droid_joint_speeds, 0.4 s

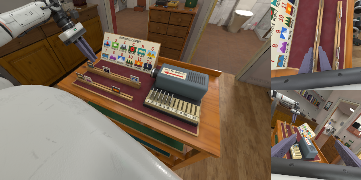R joints 25 33 35 122 -66 93 -45, 379 -229 356, 37 92 -7, 86 -32 41, 128. L joints 113 90 -106 72 -66 91 -79, 401 561 124, 21 -39 -90, -89 -46 0, 18. Torso joints 279. Base. Head 39 49. Camera 131 49 465, 51 41 -75, 63 -78 0

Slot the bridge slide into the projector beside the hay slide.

[0.00, 0.00, 0.00, 0.00, 0.00, 0.00, 0.00, 0.00, 0.09, -0.42, -0.47, -0.93, 0.24, 0.22, -1.08, 0.86, 0.002, 0.000, 0.000, 0.000, 0.00, 0.00]
